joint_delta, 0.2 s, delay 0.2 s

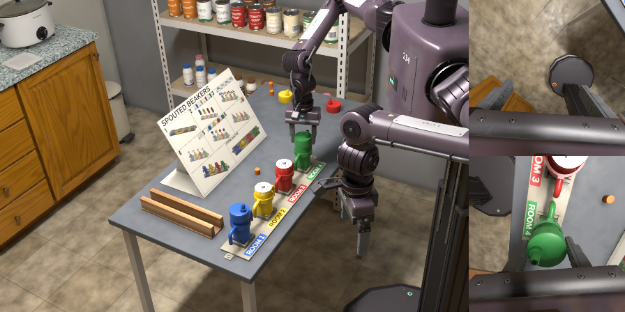R joints 87 80 -118 123 -63 -17 62, 314 -328 129, 0 0 -100, 92 -39 0, 58. L joints 143 75 -141 133 -83 9 142, 342 311 299, 0 0 -100, 0 -100 0, 110. Torso joints 892. Base. Camera 656 1202 1183, -6 -81 -58, -99 12 -8

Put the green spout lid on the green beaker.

R498495491494511498496492 L500500500500501500500500 B500500500
